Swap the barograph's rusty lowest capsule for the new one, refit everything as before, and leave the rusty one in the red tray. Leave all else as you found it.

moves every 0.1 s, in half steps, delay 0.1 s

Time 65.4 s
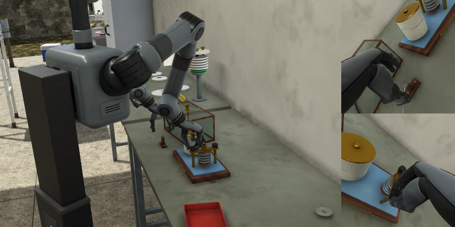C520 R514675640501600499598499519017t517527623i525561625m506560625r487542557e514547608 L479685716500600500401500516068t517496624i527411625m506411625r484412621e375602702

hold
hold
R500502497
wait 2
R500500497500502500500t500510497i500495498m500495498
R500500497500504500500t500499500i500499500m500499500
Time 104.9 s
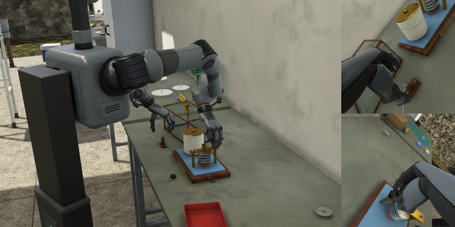C520 R538675645500600499544499410017t516527623i525561625m506559625r486543556e523572603 L479685716500600500401500516068t517496624i527411625m506411625r484412621e375602702

R501498501500392500500e512450478
R501498501500392500500
R500498503500390500500e520462464
R499498501500392500500e525468452
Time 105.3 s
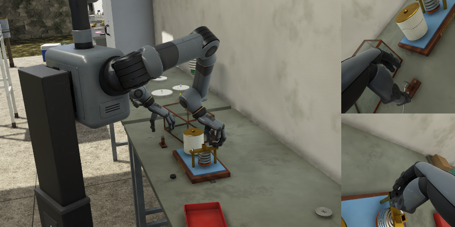C520 R539675645501600499596499472017t516527623i525560625m506559625r486543556e525560599 L479685716500600500401500516068t517496624i527411625m506411625r484412621e376602702

R499498501500420500500e522480458
R497498500500466500500
hold
hold
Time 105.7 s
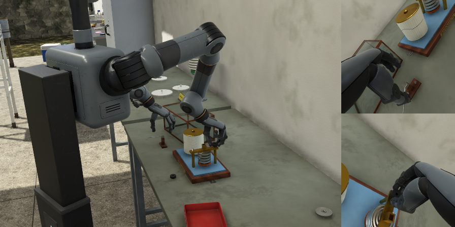C520 R539675646501600499598499519017t516527623i525561625m506559625r486543556e529556592 L479684716500600500401500516068t517496624i527411625m506411625r484412621e376602702

Rt503520495i499490497m500490496
R500498500t501510498i500495499m500495498
R500498500500506500500t500499500i500499500m500499500
R499496499500512500500i500501500m500501500
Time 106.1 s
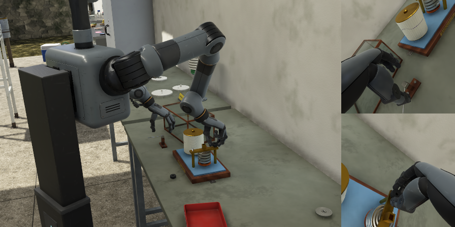C520 R539675646501600499598499518018t516526623i525561625m506560625r486543556e529555592 L479685716500600500401500516068t517496624i527411625m506411625r484412621e376602702

R497494500500518500500t500499500i500502500m500502500
R497492500500534500500t500498499i500502499m500502499
R497488500500552500500t500497499i500503499m500502499
R499490499500576500500t500496500i501507500m500509499r500498504
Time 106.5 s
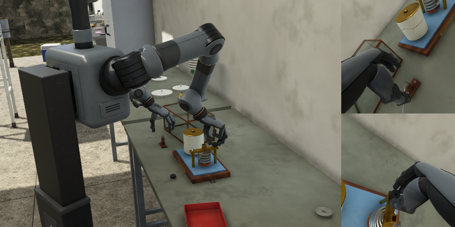C520 R538674646501600499600499497023t516524623i525564625m506563625r486543556e529557593 L479685716500600500401500516068t517496624i527411625m506411625r484412621e376602702

R500492500500598500500t501498500r500499505
R501496501500608500500t501501501i500504500m500505500r500499505
R501498501500608500500r500499506
R501500499500608500500
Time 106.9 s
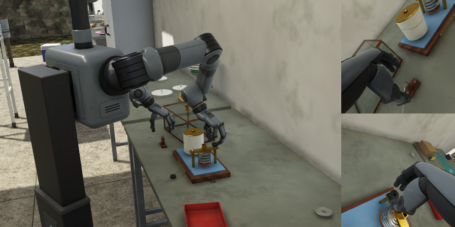C520 R538672646500600499571499430032t517522623i526570625m506571624r487541562e527565597 L478685716500600500401500516068t517496624i527411625m506411625r484412621e375602702

R501500499500606500500r500499504
R501500499500606500500
R501500499500608500500
R501502499500608500500
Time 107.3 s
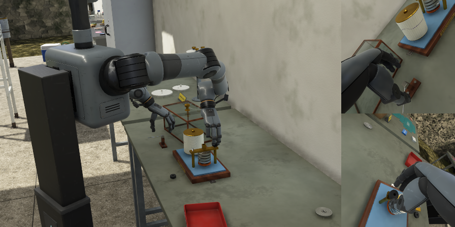C520 R538672646500600499496499400030t517523624i526570624m506570625r487540566e526578599 L478685716500600500401500516068t517496624i527411625m506411625r484412621e376602702

R501502499501606499500
R503500497501608499500
R503500497503608500500
R500500497503610500500e539506430
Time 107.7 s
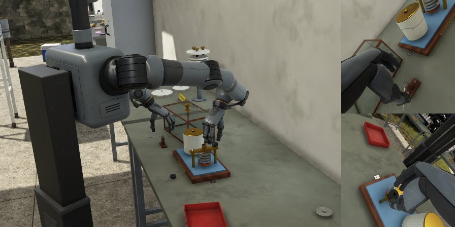C520 R538672645499600499424499435030t517523624i526570624m506570625r487540566e528587594 L479685716500600500401500516068t517496624i527411625m506411625r484412621e376602702

R500500497500610500500
R500500497500608500500
R499500499503610500500
R497498500503610500500
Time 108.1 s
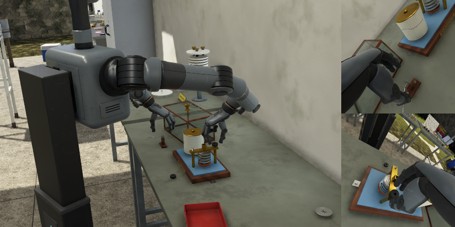C520 R538673645499600499401500512030t517523624i526570624m506570625r487540566e536588577 L479685716500600500401500516068t517496624i527411625m506411625r484412621e375602702

R497498500503610500500
R496498499503608497500
R496498499503606497500
R496498502503594500500
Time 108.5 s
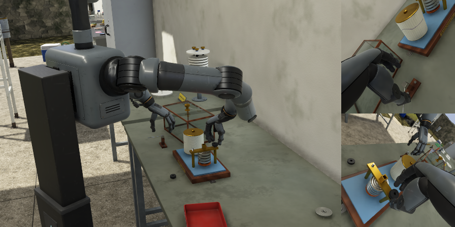C520 R538673645500600499442501581030t517523624i526570624m506570625r487540566e539584555 L479684716500600500401500516068t517496624i527411625m506411625r484412621e375602702

R496498502503580500500
R494498503501570499500
R496498502501556499500
R497498500500538500500
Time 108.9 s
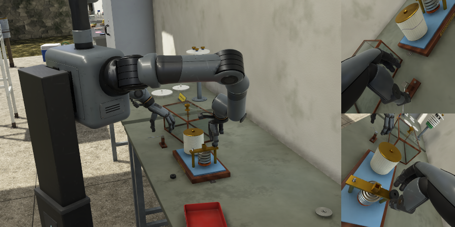C520 R538673645501600500497500600030t517523624i526570624m506570625r487540566e540571552 L479684716500600500401500516068t517496624i527411625m506411625r484412621e376602702

R497500500500532500500
R500500500500530500500
R501496501500530500500e485460546
R501498499500532500500e494486516
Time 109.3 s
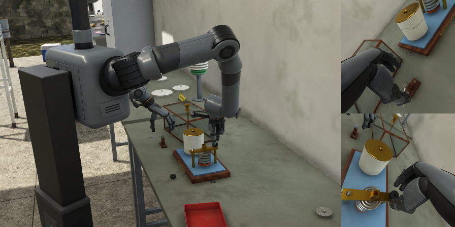C520 R538672646501600500522500598030t517523624i526570624m506570625r487540566e537555567 L478685716500600500401500516068t517496624i527411625m506411625r484412621e375602702

R503502497499536499500e498494509
R501502499500552500500e494496524
R500502500500570500500e496500526
R499502501499584499500e500522524
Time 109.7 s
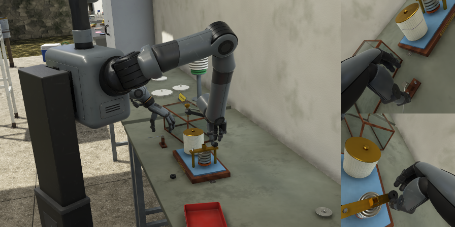C520 R538672646500600500554500584030t517523624i526570624m506570625r487540566e536553571 L479684716500600500401500516068t517496624i527411625m506411625r484412621e376602702

R497500503499596499500e509552511
R497502500500606500500e512578508
R500508497500612500500
R501514499499610499500
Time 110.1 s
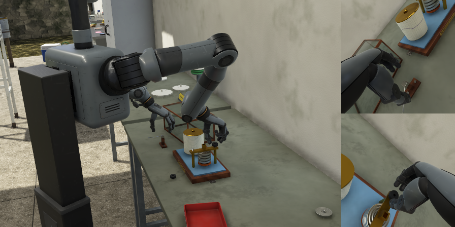C520 R538673646500600500597500525030t517523624i526570624m506570625r487540566e537563574 L478685716500600500401500516068t517496624i527411625m506411625r484412621e376602702

R499514504500610497500
R495510506501594499500e480544555
R496506504501552499500
R500500503
